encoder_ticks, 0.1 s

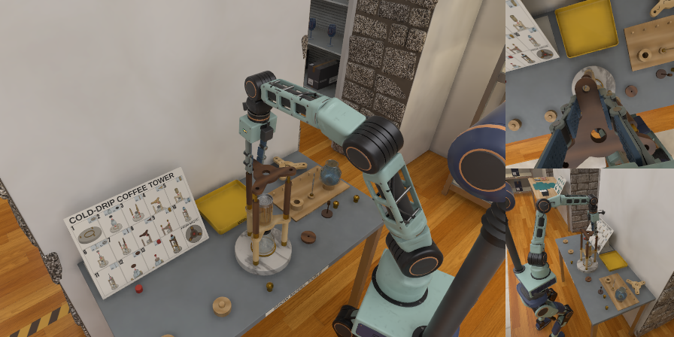R joints -40 24 -62 83 21 78 -3, 537 -49 1149, 10 -5 -99, -32 -95 1, 33. Torso joints 331. Base. Camera 62 721 1846, 42 -66 -62, -85 -53 -1
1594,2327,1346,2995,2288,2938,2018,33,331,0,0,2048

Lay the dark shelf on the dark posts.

1606,2335,1354,2996,2296,2927,2010,23,331,0,0,2048
